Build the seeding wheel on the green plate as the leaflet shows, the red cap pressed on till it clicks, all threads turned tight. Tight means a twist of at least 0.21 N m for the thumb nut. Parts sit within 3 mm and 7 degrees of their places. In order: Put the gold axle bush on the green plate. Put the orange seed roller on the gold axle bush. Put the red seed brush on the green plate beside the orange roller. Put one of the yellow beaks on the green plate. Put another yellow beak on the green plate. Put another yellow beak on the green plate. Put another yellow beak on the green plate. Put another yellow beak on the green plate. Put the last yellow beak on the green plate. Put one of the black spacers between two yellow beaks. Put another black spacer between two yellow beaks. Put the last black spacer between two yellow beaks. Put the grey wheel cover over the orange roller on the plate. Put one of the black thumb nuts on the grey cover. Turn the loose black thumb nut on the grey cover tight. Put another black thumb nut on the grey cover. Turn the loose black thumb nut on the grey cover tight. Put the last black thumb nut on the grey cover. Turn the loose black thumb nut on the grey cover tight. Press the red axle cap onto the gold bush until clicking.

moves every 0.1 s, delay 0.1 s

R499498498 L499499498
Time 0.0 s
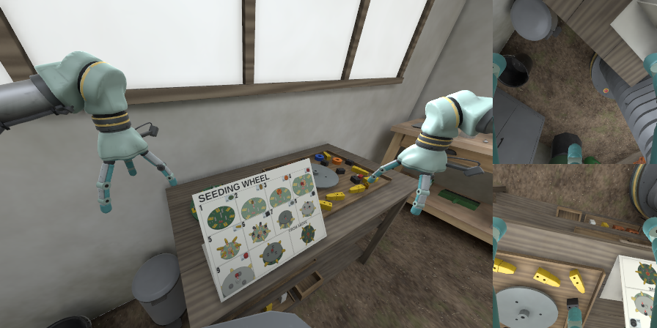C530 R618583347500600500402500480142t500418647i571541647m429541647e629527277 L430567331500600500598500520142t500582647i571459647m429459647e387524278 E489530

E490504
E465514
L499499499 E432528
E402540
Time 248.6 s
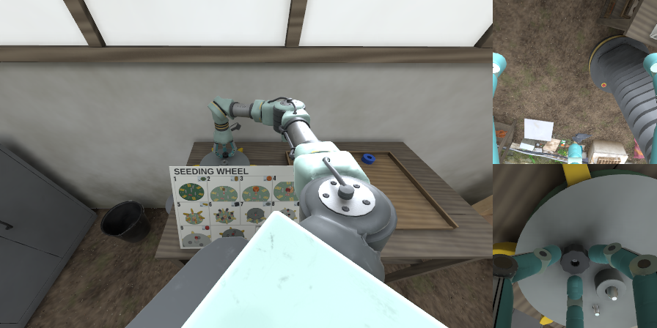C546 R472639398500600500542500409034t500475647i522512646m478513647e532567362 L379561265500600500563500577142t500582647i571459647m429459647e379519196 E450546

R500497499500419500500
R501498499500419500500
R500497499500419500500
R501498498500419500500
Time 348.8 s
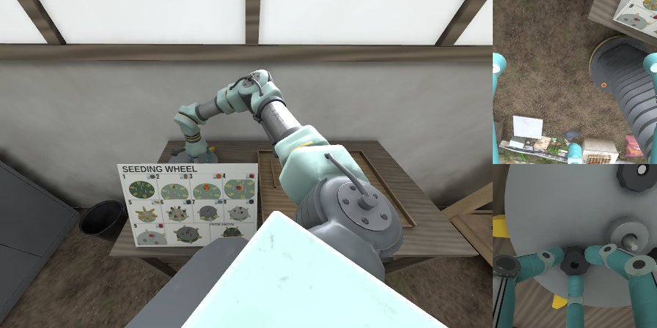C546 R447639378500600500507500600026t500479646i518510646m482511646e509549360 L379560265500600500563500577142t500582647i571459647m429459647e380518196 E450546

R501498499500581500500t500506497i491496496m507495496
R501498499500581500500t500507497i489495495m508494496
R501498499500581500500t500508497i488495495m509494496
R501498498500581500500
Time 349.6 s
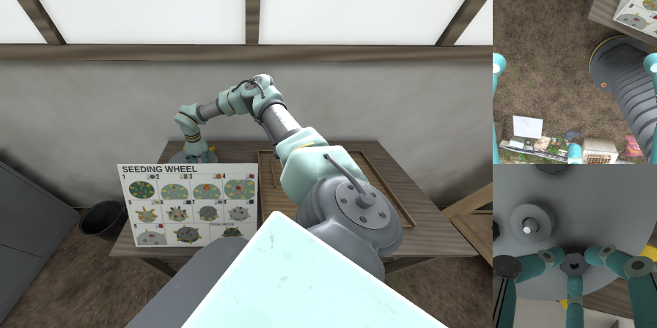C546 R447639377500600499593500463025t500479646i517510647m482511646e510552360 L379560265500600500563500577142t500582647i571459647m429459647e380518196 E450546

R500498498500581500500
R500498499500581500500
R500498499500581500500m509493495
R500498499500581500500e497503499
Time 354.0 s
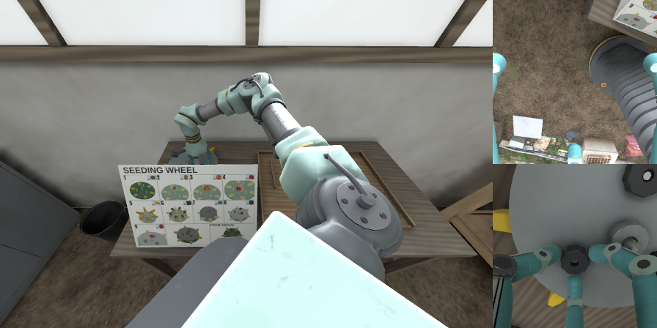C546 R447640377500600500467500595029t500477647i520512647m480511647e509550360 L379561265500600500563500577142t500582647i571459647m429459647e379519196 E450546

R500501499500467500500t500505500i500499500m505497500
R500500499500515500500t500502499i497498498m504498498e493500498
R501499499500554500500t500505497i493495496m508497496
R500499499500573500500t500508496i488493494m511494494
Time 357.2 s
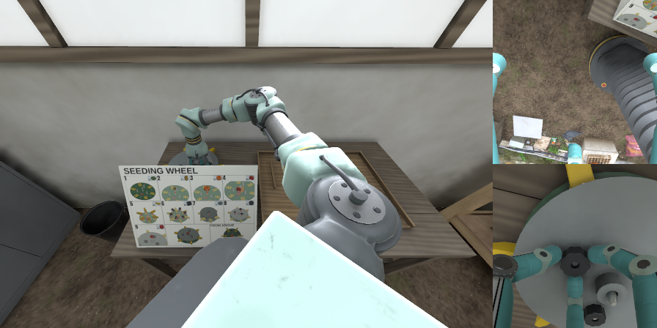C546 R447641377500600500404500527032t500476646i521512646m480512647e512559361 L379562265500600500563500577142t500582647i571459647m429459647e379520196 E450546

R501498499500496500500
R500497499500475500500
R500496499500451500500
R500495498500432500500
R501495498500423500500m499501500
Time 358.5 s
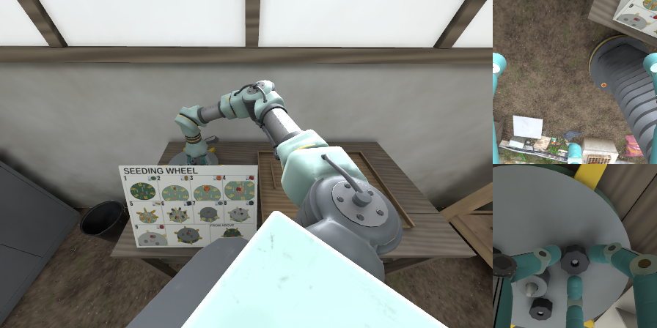C546 R447640378500600500522500403034t500475646i522512646m478513647e510555360 L379562265500600500563500577142t500582647i571459647m429459647e379520196 E450546

R501499498500418500500
R501498499500418500500
R500498499500418500500
R500498499500418500500
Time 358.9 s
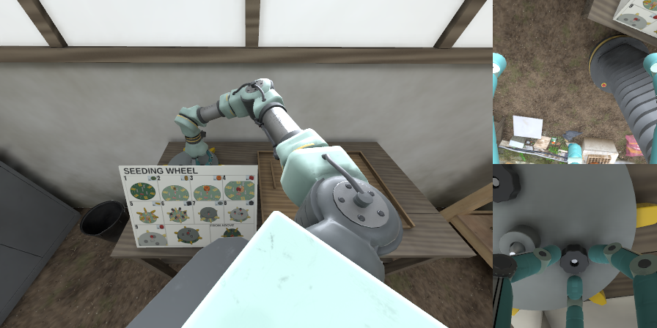C546 R447640377501600500590499456034t500475646i522512646m478513647e510553360 L379562265500600500563500577142t500582647i571459647m429459647e379520196 E450546

R501498499500417500500
R501499499500417500500
R501499499500418500500
R501498498500418500500
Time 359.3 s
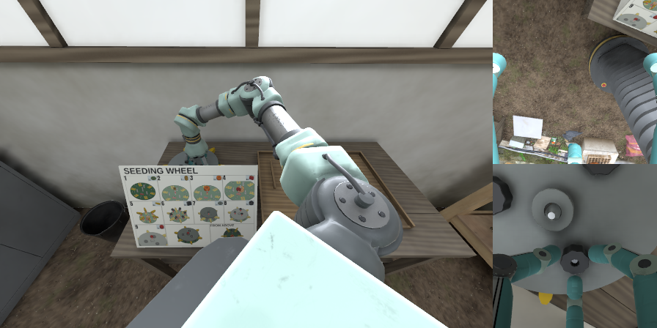C546 R447640377501600500590499544034t500475646i522512646m478513647e509552360 L379562265500600500563500577142t500582647i571459647m429459647e379520196 E450546

R501498499500418500500
R501498499500418500500
R501500499500418500500
R501500498500418500500t500503500i497499500m504498500
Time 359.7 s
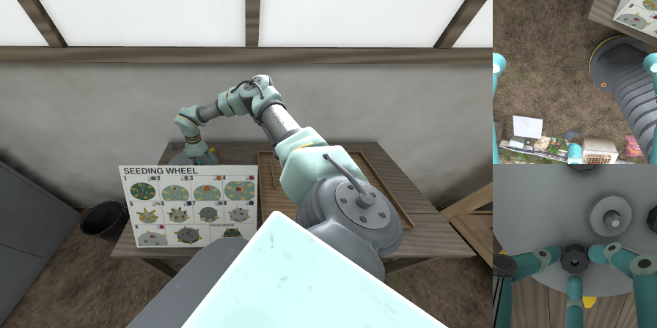C546 R447640378500600501522499597034t500475646i522512646m478513647e509551360 L379562265500600500563500577142t500582647i571459647m429459647e379520196 E450546

R501501498500418500500t500504500i496498500
R501501499500426500500t500504500m504498500
R501501499500467500500t500504500i496498500m505497500
R501500499500515500500t500501500i499499500m501499500e494500498
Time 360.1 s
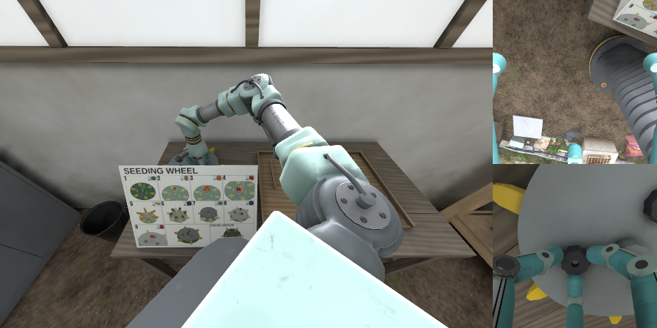C546 R447641377500600501448499586028t500478646i519511646m481511647e509551360 L379562265500600500563500577142t500582647i571459647m429459647e379520196 E450546

R501500499500554499500t500503499i496497498m506497498
R500500499500573499500t500507497i491495496m509495495
R500499499500580500500t500508496i488494494m511493494
R500499499500581500500
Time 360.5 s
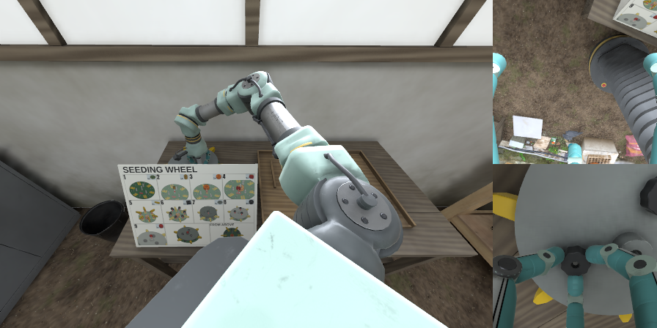C546 R447640378500600500478500598026t500479646i519510646m482511647e508550360 L379560265500600500563500577142t500582647i571459647m429459647e380519196 E450546

R501498499500582500500i489496495
R501498499500582500500
R501498499501582500500
R501498498501582500500
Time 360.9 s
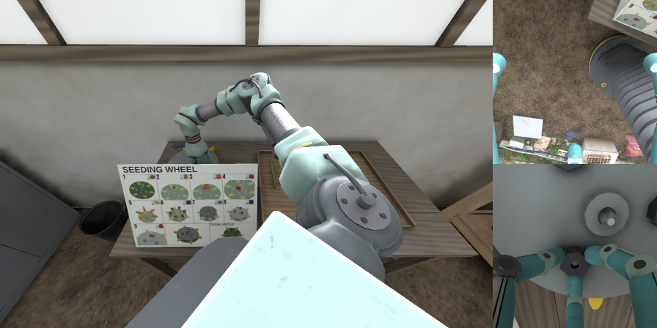C546 R447640377501600500570500571025t500479646i518510646m482510646e508551360 L379560265500600500563500577142t500582647i571459647m429459647e380519196 E450546

R501498498501582500500
R501498499500582500500
R501498499500582500500
R501498499500582500500
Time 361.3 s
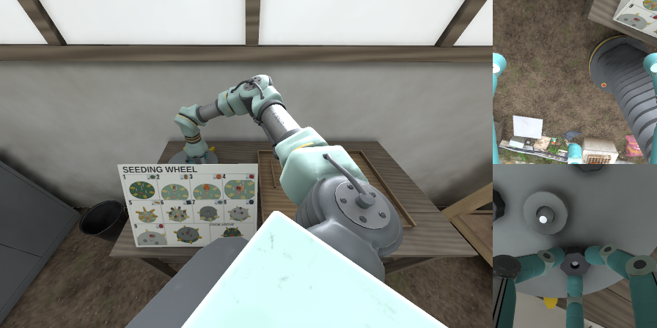C546 R447640377500600499600499490025t500479646i518510646m483510646e509552360 L379560265500600500563500577142t500582647i571459647m429459647e380519196 E450546

R501498499501583500500
R501498499501583500500
R501498499500582500500e498503500
R501498499500582500500
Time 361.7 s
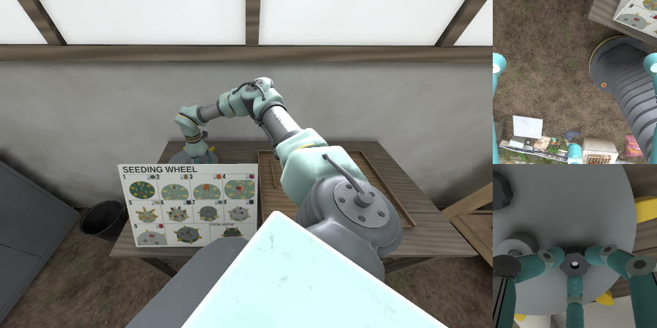C546 R447640377500600500554500416025t500479646i518510646m482510646e510554360 L379560265500600500563500577142t500582647i571459647m429459647e380519196 E450546

R501498499500582500500
R501498498500582500500
R501498498500582500500
R501498498500582500500
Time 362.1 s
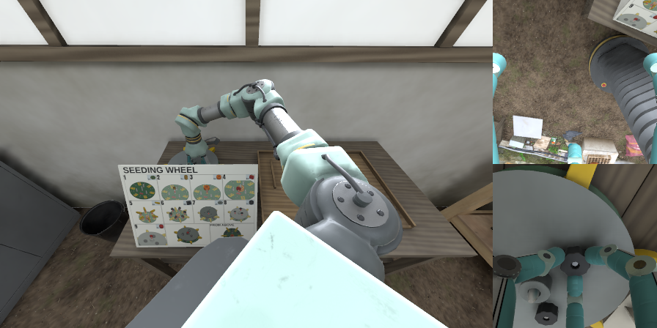C546 R447641377500600500469499405025t500479646i518510646m482510646e511555360 L379561265500600500563500577142t500582647i571459647m429459647e380519196 E450546

R501498498500583500500
R501498498500582500500t500506498i492497497m507494496
R501498498500582500500t500502499i497499499m503498499
R501498498500578500500t500499500i501500500m500501500
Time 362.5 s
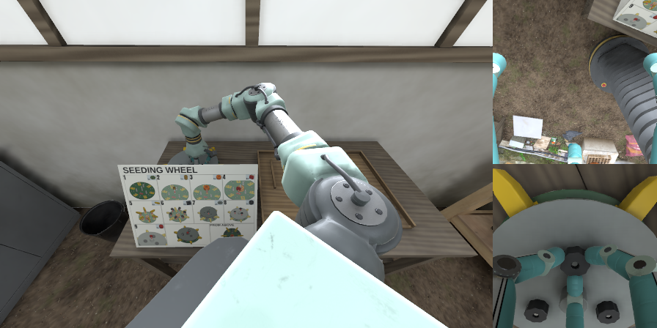C546 R447641377499600500406499465025t500479646i518510646m482510646e512558360 L379561265500600500563500577142t500582647i571459647m429459647e379519196 E450546

R501498499500558500500t500498500i502501500m499501500
Rt500497500i502501500m498501500
Rt500498500
Rt500499500
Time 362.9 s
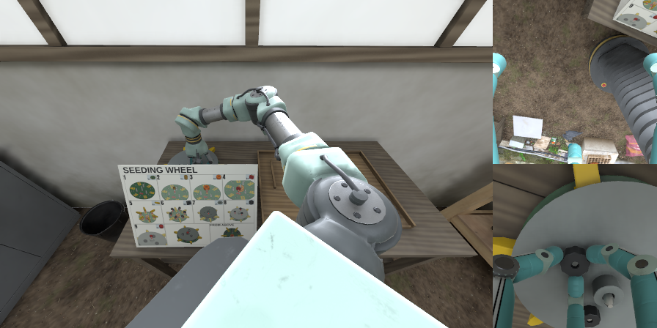C546 R447641377499600500403499524031t500476646i521511646m480512647e513559361 L379561265500600500563500577142t500582647i571459647m429459647e379519196 E450546

hold
Rt500501500
R500499498500496500500
R500498498500475500500
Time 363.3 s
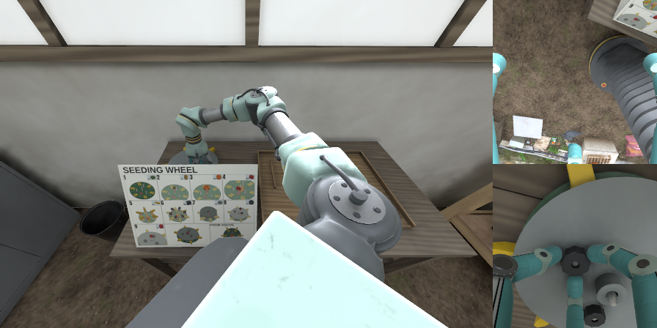C546 R447641378499600500403499525031t500477646i521511646m480512647e513559361 L379561265500600500563500577142t500582647i571459647m429459647e379519196 E450546

R500497498500451500500e492494499
R501495499500432500500t500499500i500501500m499501500
R501495499500423500500
R501495499500420500500t500498500i501501500
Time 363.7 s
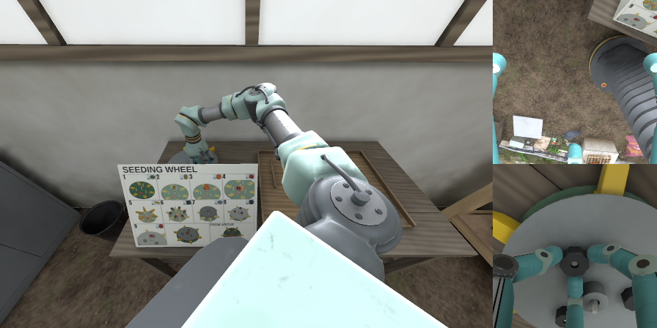C546 R447639377500600500406499465032t500476646i521512646m479513647e512556361 L379560265500600500563500577142t500582647i571459647m429459647e380519196 E450546

R501497499500418500500
R501498499500418500500
R501499499500418500500
R500498499500418500500
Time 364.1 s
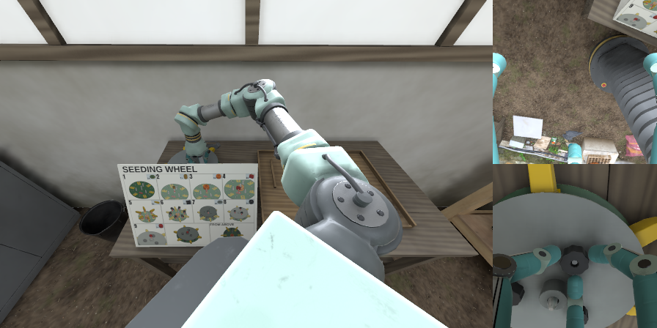C546 R447639377500600499468499405034t500475646i522512646m479513647e511554360 L379560265500600500563500577142t500582647i571459647m429459647e380518196 E450546

R500498499500418500500
R500498499500418501500
R500498498500418501500
R501499498500418500500e494496498
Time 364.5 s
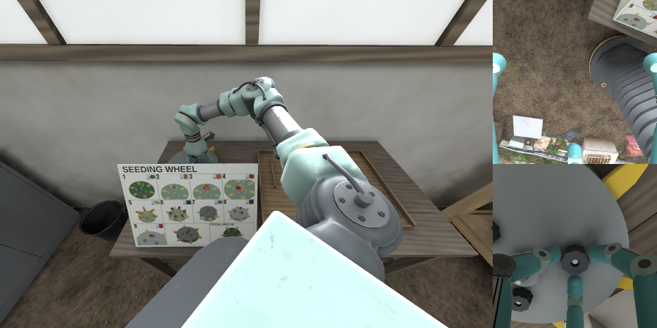C546 R447639378500600499554499416034t500475646i522512646m479513647e510553360 L379560265500600500563500577142t500582647i571459647m429459647e380518196 E450546

R501499498500418500500
R501498499500418500500
R501498499500418500500
R501498499500417500500
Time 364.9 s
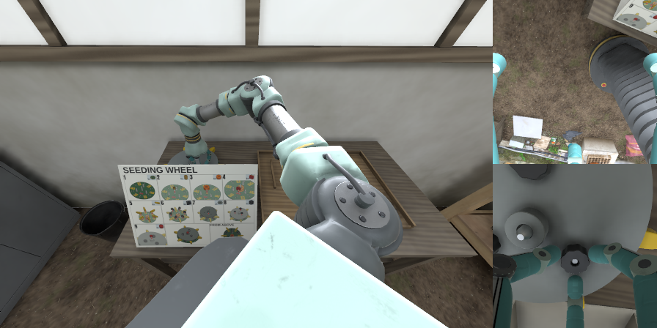C546 R447640377501600500599499489034t500475646i522512646m479513647e509552360 L379561265500600500563500577142t500582647i571459647m429459647e379519196 E450546

R501498499500417500500
R501499499500418500500
R501499499500418500500
R501499498500418500500
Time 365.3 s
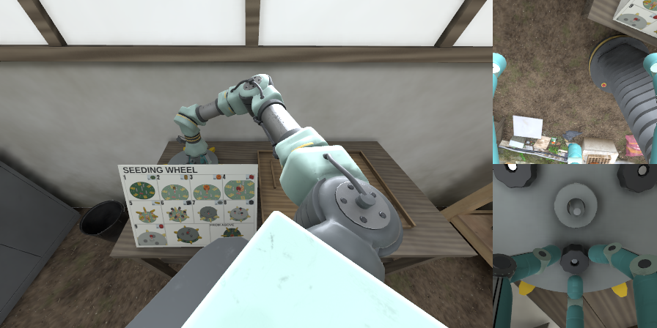C546 R447640377501600500570499571034t500475646i522512646m479513647e509551360 L379561265500600500563500577142t500582647i571459647m429459647e379519196 E450546

R500498498500418500500
R501499498500418500500
R501500499499418500500t500503501i497498501m504497500
R501501499499418500500t500504501m505497500
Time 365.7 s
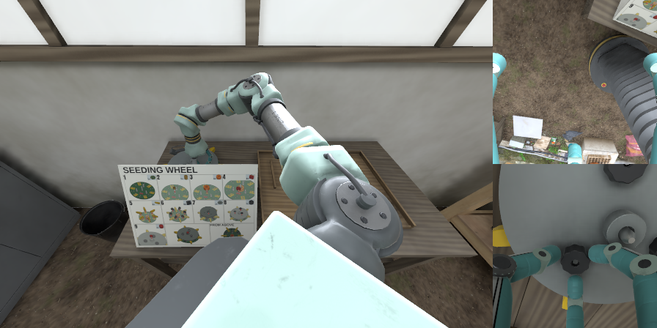C546 R447640377500600500488500599033t500475646i521512646m479513647e509550360 L379561265500600500563500577142t500582647i571459647m429459647e379519196 E450546

R500501499500426500500t500504500i496498500m505497500
R500501499500467500500t500506500i499500500m501499500e493500498
R500500498500514500500t500501499i498499499m502499499
R501499499500552500500t500505498i492495497m509496496
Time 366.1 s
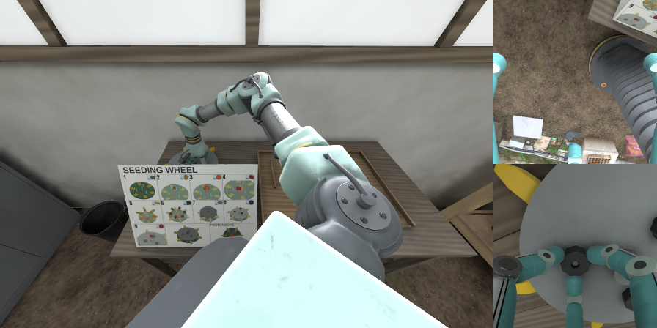C546 R447641377500600500443500582027t500479647i519512647m481511647e508550360 L379561265500600500563500577142t500582647i571459647m429459647e379519196 E450546

R501499499500571500500t500510495i486491493m515492492
R501499499500578500500t500514494i482490491m518488490
R501499499500580500500t500511495i485493492m515490492
R501499499501580500500t500510496i487495494m512491494
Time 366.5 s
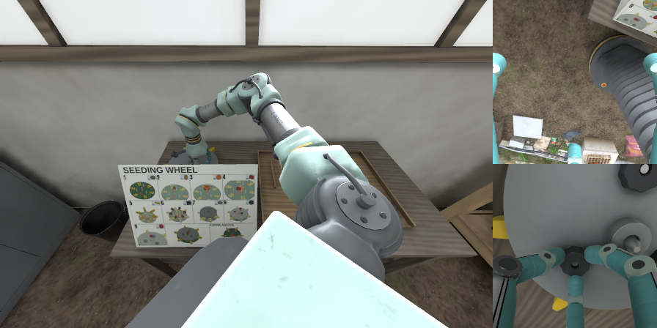C546 R447641377500600500508500600024t500480646i518509647m483511646e508551360 L379561265500600500563500577142t500582647i571459647m429459647e379519196 E450546

R501499499501580500500
R501499499501580500500t500511495i485494493m514490493
R501499499500580500500t500512494i484493492m516489491
R501499499500580500500t500513494i483492491m517489491
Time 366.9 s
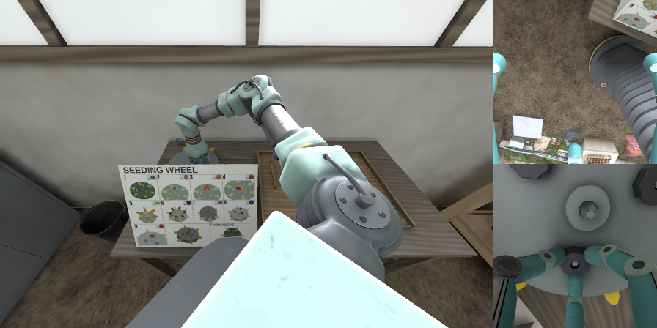C546 R447641378500600500587500549024t500480646i518510646m483510646e509552360 L379561265500600500563500577142t500582647i571459647m429459647e379519196 E450546

R501499499500581500500e497504499
R501499499500581500500
R501499499500581500500
R501499499500580500500
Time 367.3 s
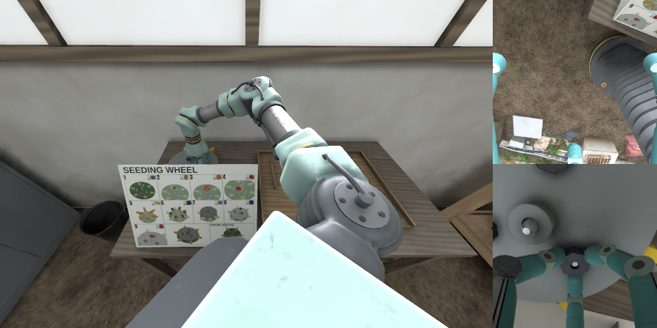C546 R447641378500600499593500464024t500480646i518510646m483510646e509553360 L379561265500600500563500577142t500582647i571459647m429459647e379519196 E450546

R501499498500580500500
R501499498500580500500
R501499498500580500500t500511495i485494493m515489492
R501499498500580500500t500513495i483493492m516489491
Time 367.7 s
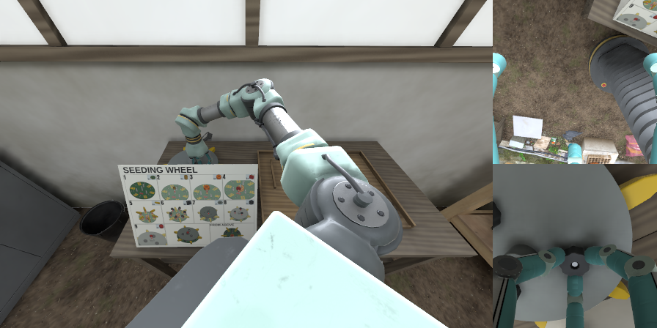C546 R447641377500600499533500405024t500480646i518510646m483510646e510555360 L379561265500600500563500577142t500582647i571459647m429459647e379519196 E450546

R501499498500580500500
R501499498500581499500e495504499
R501499499500577499500t500513494
R501499499500556500500
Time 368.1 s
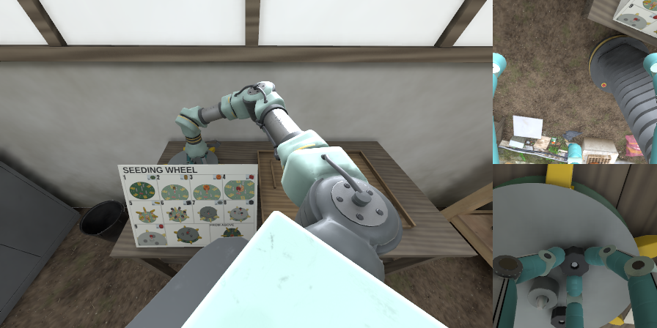C546 R447641377500600500449500414024t500480646i517510646m482510646e511556360 L379561265500600500563500577142t500582647i571459647m429459647e379519196 E450546

R501499499500532500500
hold
R501499499500505500500t500509496i489495495m512492494
hold
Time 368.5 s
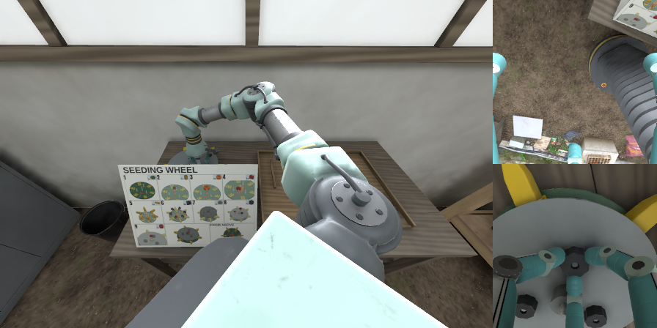C546 R447641377500600500427500432024t500480646i517510646m482510647e511556360 L379561265500600500563500577142t500582647i571459647m429459647e379519196 E450546

hold
hold
R501499498500507500500
R501499499500514500500
R501499499500520500500
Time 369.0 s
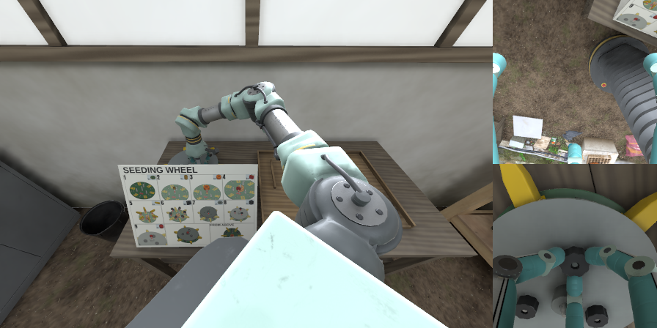C546 R447641378500600500425500434025t500480646i518510646m482510647e511556360 L379561265500600500563500577142t500582647i571459647m429459647e379519196 E450546

R501499499500523500500t500510496i488495495m513491493
R501499498500524500500t500511495i485495493m514488492
R501500498500524500500t500512494i482495492m514486491
R501500498500524500500t500513494i480496491m513484491
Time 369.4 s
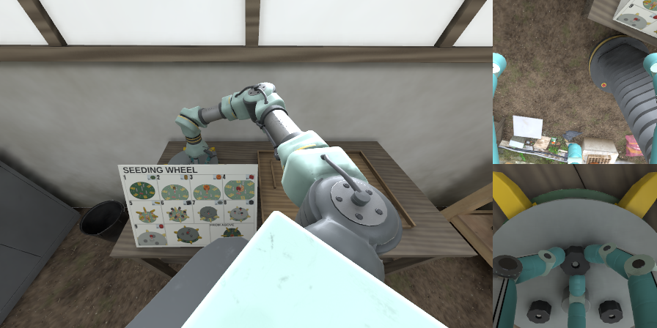C546 R447641378499600500411499454025t500480646i520508647m485513646e512557360 L379561265500600500563500577142t500582647i571459647m429459647e379519196 E450546

R501500498500524500500i479498491m512483491
R501499498500525499500i480499492m512481491
R501499499500524499500i480501493m511480491
R501499499500517500500
